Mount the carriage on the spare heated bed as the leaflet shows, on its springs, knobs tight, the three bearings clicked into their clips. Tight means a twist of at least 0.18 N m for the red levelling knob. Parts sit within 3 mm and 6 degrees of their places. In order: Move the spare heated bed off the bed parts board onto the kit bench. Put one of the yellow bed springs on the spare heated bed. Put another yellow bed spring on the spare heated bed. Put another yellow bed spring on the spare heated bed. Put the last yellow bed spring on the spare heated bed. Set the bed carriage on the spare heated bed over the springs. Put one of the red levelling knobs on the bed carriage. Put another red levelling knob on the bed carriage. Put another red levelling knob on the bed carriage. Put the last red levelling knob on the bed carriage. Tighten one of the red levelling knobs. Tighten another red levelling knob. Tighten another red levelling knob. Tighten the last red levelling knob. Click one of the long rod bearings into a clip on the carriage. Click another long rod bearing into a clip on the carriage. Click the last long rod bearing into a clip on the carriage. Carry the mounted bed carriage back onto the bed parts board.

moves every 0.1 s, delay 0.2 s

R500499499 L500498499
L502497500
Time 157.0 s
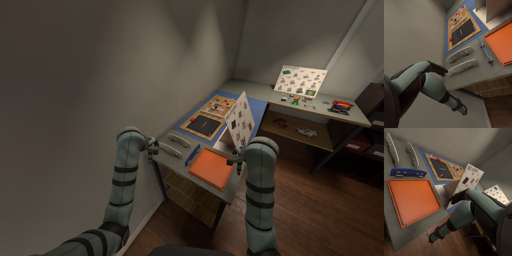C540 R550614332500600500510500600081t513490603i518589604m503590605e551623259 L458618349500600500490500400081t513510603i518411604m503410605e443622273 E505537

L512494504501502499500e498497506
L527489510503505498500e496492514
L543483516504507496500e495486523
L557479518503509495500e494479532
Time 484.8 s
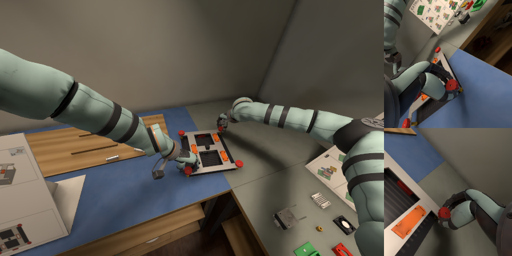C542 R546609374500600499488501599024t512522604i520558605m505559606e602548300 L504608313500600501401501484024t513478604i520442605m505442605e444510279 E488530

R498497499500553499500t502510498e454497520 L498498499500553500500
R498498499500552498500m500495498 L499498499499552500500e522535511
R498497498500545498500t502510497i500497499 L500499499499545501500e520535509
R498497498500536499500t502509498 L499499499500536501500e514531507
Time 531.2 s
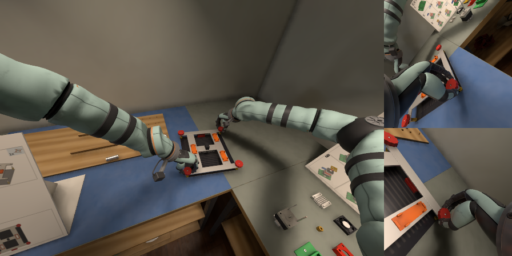C542 R546609373500600500465500594022t511521604i521555605m506557605e604547299 L504609312500600500404500471022t514477604i521443605m504442605e440511279 E488530

R499497499501509500500 L500498498500509500500e498508504
R499498499500509500500 L500498498500509500500
R499498499500509500500 L499498499500509500500
R499498498500509500500 L499498499500510500500
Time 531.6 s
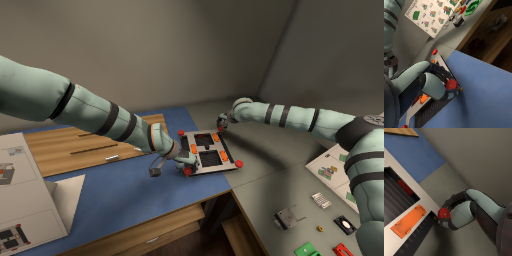C542 R546609373500600501478499597023t512521604i521555605m506557605e603546299 L504609312500600500401500484022t514478604i521443605m504442605e439513280 E488530

R499497498500509500500 L499498498500510500500
R499498499500509500500 L500498498500509500500
R499498499500509500500t509532486 L500498498500509500500
R500497499500509499500 L500498498500510500500
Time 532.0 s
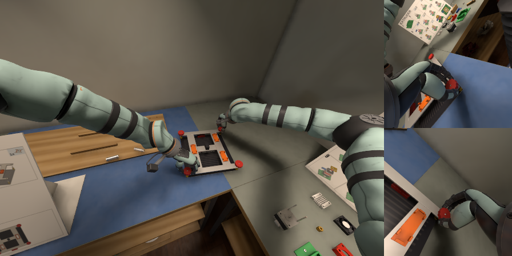C542 R546609373500600500491500600022t511521604i521555605m506557605e602546300 L503609313500600500400500498022t514478604i521443605m504442605e439515281 E488530

R499497499500509499500 L499498498500510500500t498471488
R499498498500509500500 L499498499501509500500
R499498498501509500500 L499498498501509500500
R499498499501509500500t510532486 L499498498500510499500
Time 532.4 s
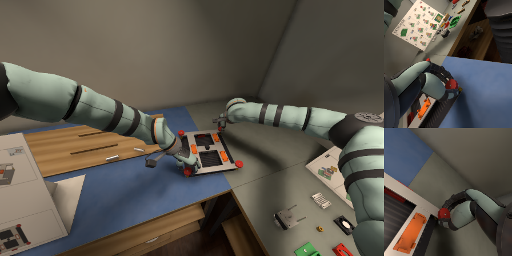C542 R546609373500600500504500600023t511521604i521555605m506557605e600546301 L504609312500600500401500512022t514478604i520443605m504442605e440517282 E488530

R499498499500509500500 L500498498500510499500
R499498499500509500500 L500498499500510500500t497471488
R499498499500509500500 L500498499500510500500
R499497499500509500500t512532486 L500498498500509500500
